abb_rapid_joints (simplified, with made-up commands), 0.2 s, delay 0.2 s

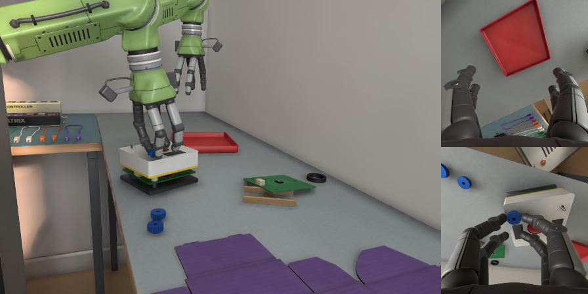R joints -40 -13 26 94 143 117 41, 372 60 94, 13 16 -98, -76 64 0, 22, tips 19 -19 147, 18 19 146, -18 18 147, -18 -18 146. L joints 49 -33 66 78 58 -146 100, 298 445 170, 0 0 -100, 0 -100 0, 126, tips 18 74 147, 18 -74 147, -18 -74 147, -18 74 147. Torso joints 780. Base. Camera 632 -545 270, -22 94 -26, 97 24 4
T_ROB_R: MoveAbsJ [-40.1,-13.0,26.0,93.9,142.7,117.1,41.4], v10, fine, tool0;
T_ROB_R: g_MoveTo 22.5;
T_ROB_R: Set_thumb [18.5,-19.1,146.9];
T_ROB_R: Set_index [18.4,19.4,146.3];
T_ROB_R: Set_middle [-18.4,17.9,146.6];
T_ROB_R: Set_ring [-18.4,-18.2,146.5];
T_ROB_L: MoveAbsJ [48.6,-32.6,65.8,78.4,58.2,-145.6,99.7], v10, fine, tool0;
T_ROB_L: g_MoveTo 126.1;
T_ROB_L: Set_thumb [18.4,74.0,146.6];
T_ROB_L: Set_index [18.4,-74.1,146.5];
T_ROB_L: Set_middle [-18.4,-74.1,146.5];
T_ROB_L: Set_ring [-18.4,74.1,146.5];
Set_torso [779.8];
Set_base [0.0,0.0,0.0];

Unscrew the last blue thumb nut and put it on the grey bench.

T_ROB_R: MoveAbsJ [-45.3,-9.6,22.9,93.7,127.9,123.2,96.1], v150, fine, tool0;
T_ROB_R: g_MoveTo 24.2;
T_ROB_R: Set_thumb [18.5,-20.3,146.8];
T_ROB_R: Set_index [18.4,20.3,146.4];
T_ROB_R: Set_middle [-18.4,10.3,146.6];
T_ROB_R: Set_ring [-18.4,-10.9,146.5];
Set_base [-0.1,0.0,0.0];
